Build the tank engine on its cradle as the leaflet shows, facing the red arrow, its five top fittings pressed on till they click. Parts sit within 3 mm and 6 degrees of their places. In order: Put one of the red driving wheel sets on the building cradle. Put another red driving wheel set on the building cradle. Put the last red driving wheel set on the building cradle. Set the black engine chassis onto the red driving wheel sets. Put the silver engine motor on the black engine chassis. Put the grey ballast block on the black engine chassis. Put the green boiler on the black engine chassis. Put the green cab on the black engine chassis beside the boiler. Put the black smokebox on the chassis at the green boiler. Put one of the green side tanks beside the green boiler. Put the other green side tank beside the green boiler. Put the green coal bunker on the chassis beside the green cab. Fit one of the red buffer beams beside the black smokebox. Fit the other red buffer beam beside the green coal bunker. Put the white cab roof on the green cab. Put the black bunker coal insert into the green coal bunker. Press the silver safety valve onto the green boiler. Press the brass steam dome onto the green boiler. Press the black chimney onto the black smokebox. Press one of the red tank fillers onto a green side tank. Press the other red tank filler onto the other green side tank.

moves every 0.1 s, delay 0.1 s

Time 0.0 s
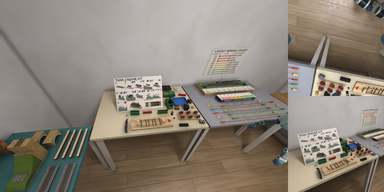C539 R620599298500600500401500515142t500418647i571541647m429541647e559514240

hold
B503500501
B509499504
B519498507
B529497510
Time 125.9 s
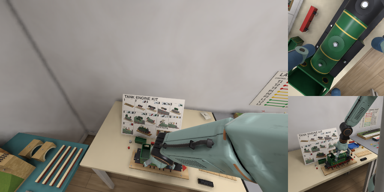C539 R513645302503597525492526404102t500459649i558534647m441534647e542514244

Rt500511499
Rt500510499
Rt500509499
hold
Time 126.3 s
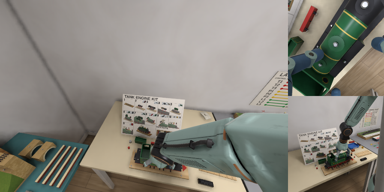C539 R513645302503597525492526404092t500473647i558534647m441534647e542514244

R500499500
R501492501
R503483503499500500500
R508477507498501500500
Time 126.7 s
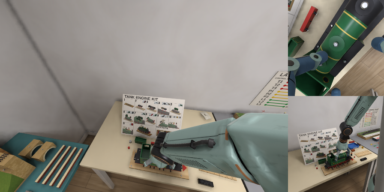C539 R513643303503597525492525404089t500477647i558534647m441534647e544513241

R515476512497502500500
R525484520495503501500
R533494527494504501500
R537504531493504501500
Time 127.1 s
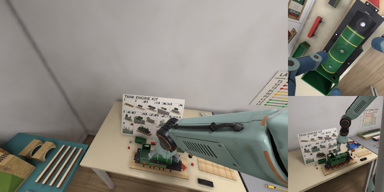C539 R520635308502598521490521403089t500477647i558533647m441534647e546513239

R538511532492504500500
R537521530493504500500
R534532527494504500500
R528537523495504500500
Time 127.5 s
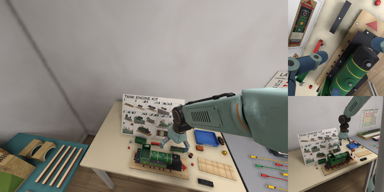C539 R536640321501600509483509402089t500477647i558533647m441534647e546517253

R523537519496503499500
R519533515497502499500
R515528512498502499500
R510521509499501500500
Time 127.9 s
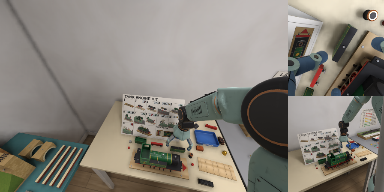C539 R548657330501600501478501402089t500477647i558533647m441534647e549529273

R506514505
R503507502500501499500
hold
R500500500500500500500
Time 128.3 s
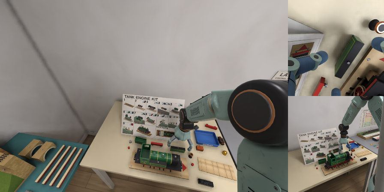C539 R550662332502600500477500403089t500477647i558533647m441534647e550532277

R500500500
hold
R500501500
R501505500
